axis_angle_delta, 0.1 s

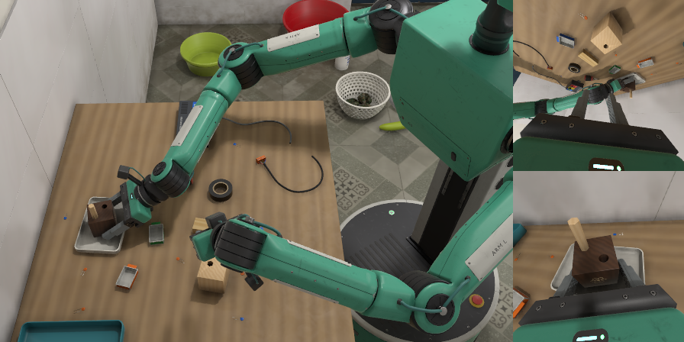R 860 -330 20, 80 -25 -55, -30 -95 1, 74. L 709 -44 216, -6 -69 -72, 100 -8 -1, 36. Base. Camera 967 547 1174, -34 -54 -77, -85 53 0

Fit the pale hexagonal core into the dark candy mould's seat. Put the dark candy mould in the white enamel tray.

right position: -0.2 0.1 0.2; rotation: -0.97 -0.18 0.17 0.1
base: 0.0 0.0 0.0
